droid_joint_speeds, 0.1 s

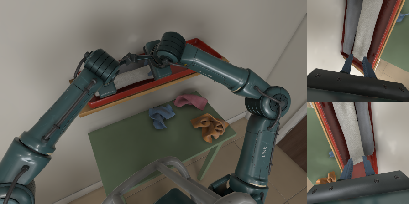R joints 145 31 -105 81 -77 84 -44, 530 -168 436, 66 0 -75, 75 1 66, 30. L joints 143 6 -103 65 106 -85 -34, 529 8 438, 66 1 -75, -75 0 -66, 29. Torso joints 250. Base. Camera 53 44 836, 60 -29 -75, -44 -90 -1

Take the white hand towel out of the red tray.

[-0.14, -0.38, 0.04, -0.86, 0.30, 0.48, -0.47, 0.45, -0.20, -0.43, 0.08, -1.15, 0.25, -0.57, -0.65, 0.46, 0.000, 0.000, 0.000, 0.00]
